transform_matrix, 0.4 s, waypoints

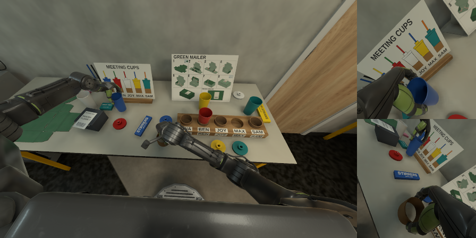R 385 101 65, 1 0 -100, 87 49 1, 63, tips 15 9 125, 23 87 126, 6 87 125, -10 40 61, -21 40 56. L 605 412 122, 1 1 -100, -99 11 0, 65, tips 15 -6 125, 24 -86 126, 7 -86 125, -10 -40 62, -21 -40 56. Base. Head 3 54. Camera 97 8 632, 59 3 -81, 5 -100 0
right matrix: -0.492 0.871 0.007 0.385 0.871 0.492 0.003 0.101 -0.001 0.007 -1.000 0.065; gripper: 0.063; thumb: 0.015 0.009 0.125; index: 0.023 0.087 0.126; middle: 0.006 0.087 0.125; ring: -0.010 0.040 0.061; little: -0.021 0.040 0.056
left matrix: -0.111 -0.994 0.006 0.605 -0.994 0.112 0.007 0.412 -0.008 -0.005 -1.000 0.122; gripper: 0.065; thumb: 0.015 -0.006 0.125; index: 0.024 -0.086 0.126; middle: 0.007 -0.086 0.125; ring: -0.010 -0.040 0.062; little: -0.021 -0.040 0.056
base: 0.000 0.000 0.000
head: 0.051 0.941

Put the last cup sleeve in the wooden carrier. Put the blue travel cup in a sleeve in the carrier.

right matrix: -0.500 0.866 0.001 0.386 0.866 0.500 -0.006 0.018 -0.006 -0.003 -1.000 0.109; gripper: 0.049; thumb: 0.016 0.022 0.124; index: 0.023 0.081 0.126; middle: 0.006 0.078 0.124; ring: -0.010 0.041 0.057; little: -0.021 0.041 0.052
left matrix: -0.123 -0.992 0.009 0.586 -0.992 0.123 0.006 0.324 -0.007 -0.008 -1.000 0.153; gripper: 0.050; thumb: 0.016 -0.020 0.125; index: 0.023 -0.078 0.126; middle: 0.006 -0.078 0.124; ring: -0.010 -0.041 0.058; little: -0.021 -0.041 0.052
